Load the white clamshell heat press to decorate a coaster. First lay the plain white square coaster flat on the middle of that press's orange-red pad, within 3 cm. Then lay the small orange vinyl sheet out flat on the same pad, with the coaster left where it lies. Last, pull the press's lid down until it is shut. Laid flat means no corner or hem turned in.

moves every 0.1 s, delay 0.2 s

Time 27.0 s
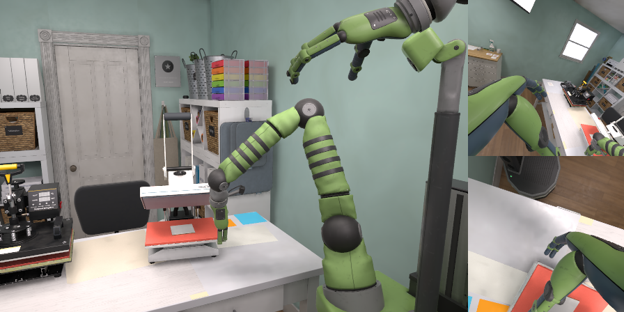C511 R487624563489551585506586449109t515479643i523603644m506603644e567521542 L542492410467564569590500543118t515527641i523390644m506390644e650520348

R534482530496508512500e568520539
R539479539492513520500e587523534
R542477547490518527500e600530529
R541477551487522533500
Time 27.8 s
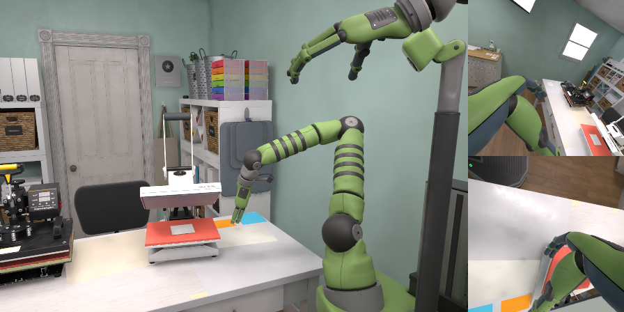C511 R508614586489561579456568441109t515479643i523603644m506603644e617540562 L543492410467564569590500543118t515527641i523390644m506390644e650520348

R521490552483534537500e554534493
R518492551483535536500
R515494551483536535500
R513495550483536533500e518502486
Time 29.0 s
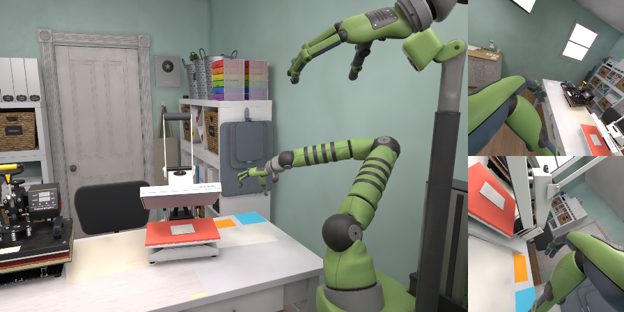C511 R522611631488585552411468532109t515479643i523603644m506603644e640559564 L543492410467564569590500543118t515527641i523390644m506390644e650520348

R492512552485541520500
R490513549487537517500
R487516545490530513500
R485518542492521509500
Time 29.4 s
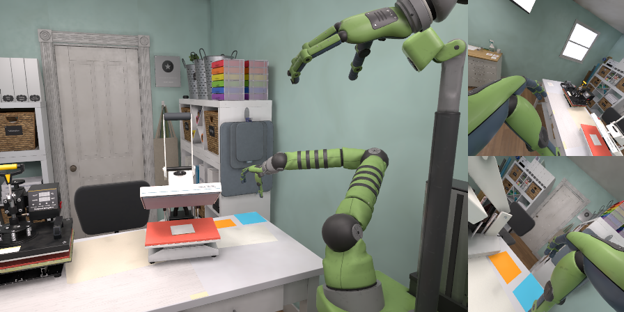C511 R521615647487590541444460573109t515479643i523603644m506603644e632569576 L543492410467564569590500543118t515527641i523390644m506390644e650520348

R478526541495513505500
R470535542e459531529
R461544537500503501500
R456550528
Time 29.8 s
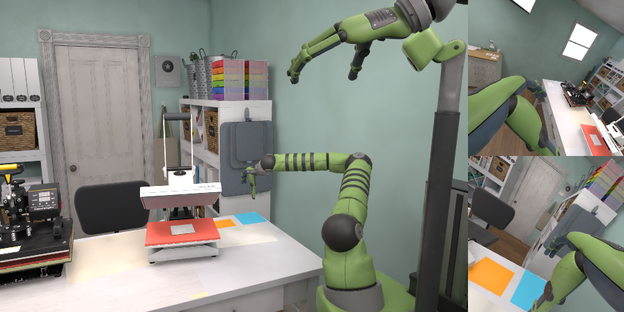C511 R515621661487593535467462586109t515479643i523603644m506603644e620576585 L543492410467564569590500543118t515527641i523390644m506390644e650520348

R459546516
R467536506
R478523500
hold
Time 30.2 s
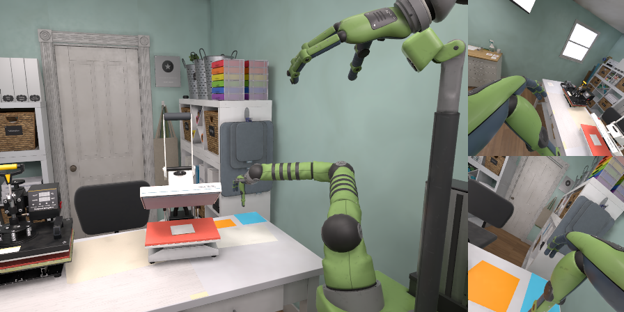C511 R503636670487593535469462587109t515479643i523603644m506603644e607587592 L542492410467564569590500543118t515527641i523390644m506390644e650520348

hold
hold
hold
R500499499
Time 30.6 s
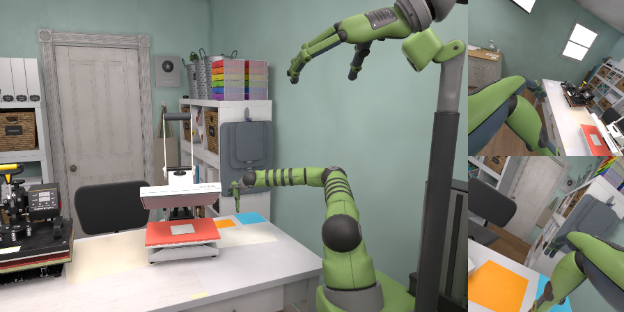C511 R499641670487592536469462587109t515479643i523603644m506603644e605589593 L542492410467564569590500543118t515527641i523390644m506390644e650520348

hold
hold
R499498498
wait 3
R500500499499500500500
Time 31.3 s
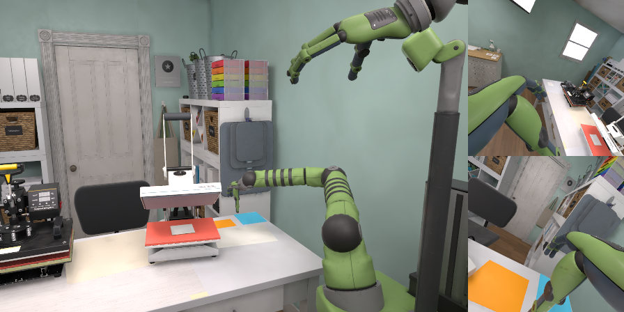C511 R498641670487592536469462587109t515479643i523603644m506603644e604589593 L542492410467564569590500543118t515527641i523390644m506390644e650520348

R498507502496500498500
R495517505491500497500
R490531511484500494500
R487542514479500492500
R485549517476500491500
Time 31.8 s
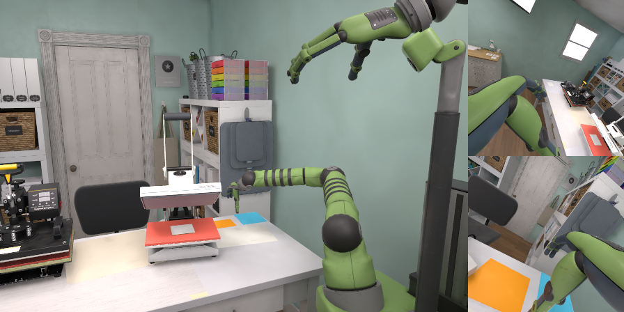C511 R498644671489594531468467589109t515479643i523603644m506603644e600590594 L542492410467564569590500543118t515527641i523390644m506390644e650520348

R486549515478499492500
R489542510484499494500
R494534504491499497500
R498524501
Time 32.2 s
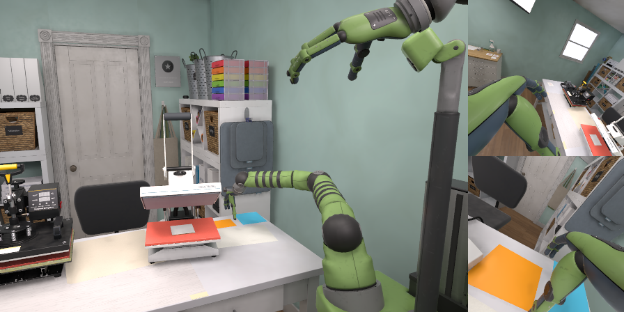C511 R494659675498600506466493594109t515479643i523603644m506603644e585598597 L542492410467564569590500543118t515527641i523390644m506390644e650520348

R500518499
R500511499
hold
hold
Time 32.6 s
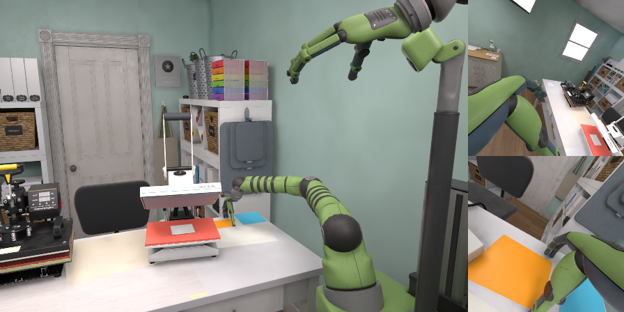C511 R493667676499600501465499594109t515478643i523603644m506603643e582602597 L542492410467564569590500543118t515527641i523390644m506390644e650520348

Rt500501500
Rm500500501
Rt500502500
Rt501504501i500484500m500483500
